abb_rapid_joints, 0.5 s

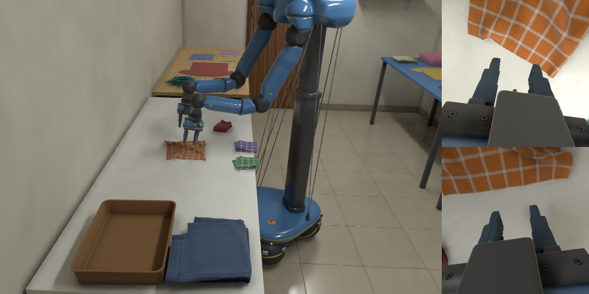R joints -20 26 70 -3 -89 -70, 596 -42 97, 14 0 -99, 99 0 14, 40. L joints -5 19 82 -1 -88 -85, 596 174 97, 21 0 -98, -98 -1 -21, 43. Torso joints 762. Base. Camera 825 1898 950, -20 -87 -45, -98 21 2
T_ROB_R: MoveAbsJ [-19.8,26.4,70.5,-2.9,-89.1,-70.4], vmax, fine, tool0;
T_ROB_R: g_MoveTo 40.3;
T_ROB_L: MoveAbsJ [-5.1,18.8,81.7,-1.2,-88.4,-84.6], vmax, fine, tool0;
T_ROB_L: g_MoveTo 43.0;
Set_torso [761.9];
Set_base [0.0,0.0,0.0];

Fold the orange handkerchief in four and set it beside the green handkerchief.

T_ROB_R: MoveAbsJ [-20.8,31.0,58.6,-1.9,-85.5,-68.4], vmax, fine, tool0;
T_ROB_L: MoveAbsJ [-4.9,23.6,70.1,-0.2,-86.8,-91.7], vmax, fine, tool0;
Set_base [0.1,0.0,0.0];
